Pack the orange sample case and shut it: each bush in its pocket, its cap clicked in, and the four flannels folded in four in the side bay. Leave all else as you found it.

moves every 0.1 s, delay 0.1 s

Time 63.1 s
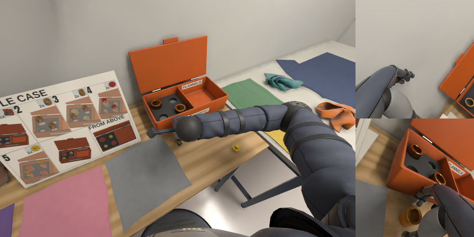C550 R502624331501600500485500599059t515510625i524584626m506583626r490540566l479539560e586577317 L455496363500600500514500401096t515512623i521394624m504394625r487393622l472396602e423496285 E492550

Ri500496500m500495500
Rt500504500i500495500m500494500
Rt500504500i500495500m500494500
Rt500504500i500495500m500494500
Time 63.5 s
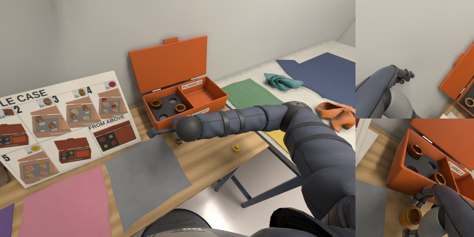C550 R502624331501600500485500599046t515516625i524578626m506575626r490540566l479539560e586577317 L455496363500600500514500401096t515512623i521394624m504394625r487393622l472396602e423496285 E492550

Rt500504500i500494500m500494500
Rt500504500i500494500m500494500
Rt500504500i500494500m500494500
Rt500505500i500494500m500499500
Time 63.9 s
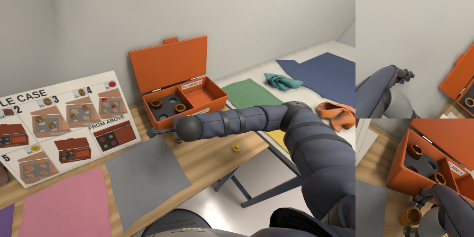C550 R502624331501600500485500599035t515520625i524571626m506569626r490540566l479539560e586577316 L455496363500600500514500401096t515512623i521394624m504394625r487393622l472396602e423496285 E492550

Rt500505500i500494500
Rt500500499i500494500m500501499
Rt500504499i499497499m500495498
Rt501511498i499494498m500492498r500500498l500501498
